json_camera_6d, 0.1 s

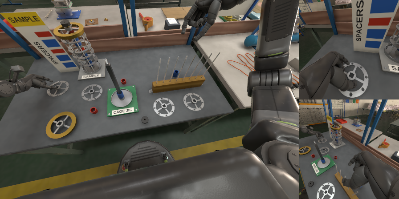R 150 -240 362, -40 71 58, -65 -66 37, 28, tips 15 17 124, 15 77 126, 6 44 74, -10 40 66, -22 39 59. L -591 -93 603, 35 14 93, 67 65 -35, 36, tips 15 -12 124, 15 -82 126, 6 -44 74, -10 -40 66, -21 -39 59. Base. Head -11 53. Camera 539, 2 -50 -87
{"right": {"position": [0.150, -0.240, 0.362], "rotation": [-0.646, 0.231, -0.728, -0.652, -0.663, 0.369], "gripper": 0.028, "thumb": [0.015, 0.017, 0.124], "index": [0.015, 0.077, 0.126], "middle": [0.006, 0.044, 0.074], "ring": [-0.010, 0.040, 0.066], "little": [-0.022, 0.039, 0.059]}, "left": {"position": [-0.591, -0.093, 0.603], "rotation": [0.651, -0.747, -0.134, 0.675, 0.650, -0.349], "gripper": 0.036, "thumb": [0.015, -0.012, 0.124], "index": [0.015, -0.082, 0.126], "middle": [0.006, -0.044, 0.074], "ring": [-0.010, -0.040, 0.066], "little": [-0.021, -0.039, 0.059]}, "base": [0.000, 0.000, 0.000], "head": [-0.190, 0.930]}

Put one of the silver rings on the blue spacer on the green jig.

{"right": {"position": [0.150, -0.240, 0.362], "rotation": [-0.646, 0.231, -0.728, -0.652, -0.663, 0.368], "gripper": 0.029, "thumb": [0.015, 0.016, 0.124], "index": [0.015, 0.077, 0.126], "middle": [0.006, 0.044, 0.074], "ring": [-0.010, 0.040, 0.066], "little": [-0.021, 0.039, 0.059]}, "left": {"position": [-0.592, -0.087, 0.617], "rotation": [0.651, -0.747, -0.134, 0.674, 0.650, -0.350], "gripper": 0.027, "thumb": [0.015, -0.018, 0.124], "index": [0.015, -0.077, 0.126], "middle": [0.006, -0.044, 0.074], "ring": [-0.010, -0.040, 0.065], "little": [-0.022, -0.039, 0.058]}, "base": [0.000, 0.000, 0.000], "head": [-0.190, 0.930]}
